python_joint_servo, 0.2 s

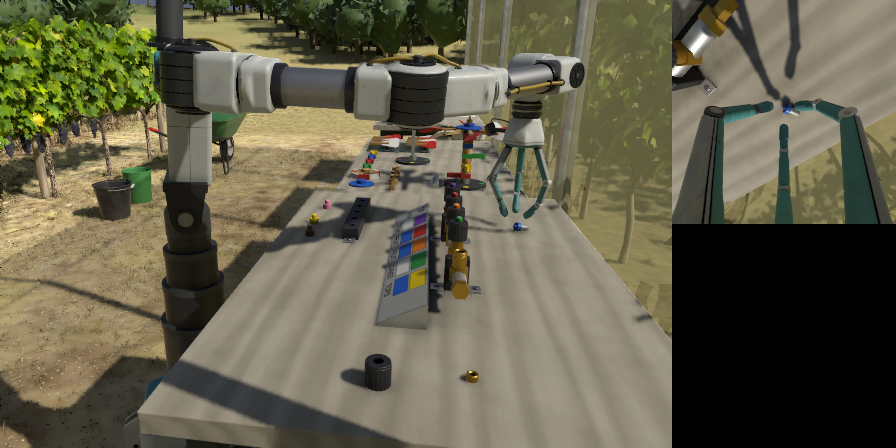R joints 90 30 -80 53 -98 94 -156, 710 -195 48, 0 0 -100, 100 0 0, 37, tips 0 -25 199, 22 12 200, -21 12 200. Torso joints 301. Base. Camera 81 -1193 387, 21 93 -31, 98 -22 0
arm.servo_j([1.579, 0.515, -1.403, 0.933, -1.702, 1.639, -2.729])
arm.gripper.move(0.037)
arm.move_thumb(0.000, -0.025, 0.199)
arm.move_index(0.022, 0.012, 0.200)
arm.move_middle(-0.021, 0.012, 0.200)
torso.move(0.301)
base.move(0.000, 0.000, 0.000)

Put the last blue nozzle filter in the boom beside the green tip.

arm.servo_j([1.578, 0.516, -1.404, 0.935, -1.703, 1.635, -2.744])
arm.move_thumb(0.000, -0.025, 0.200)
arm.move_middle(-0.021, 0.013, 0.200)
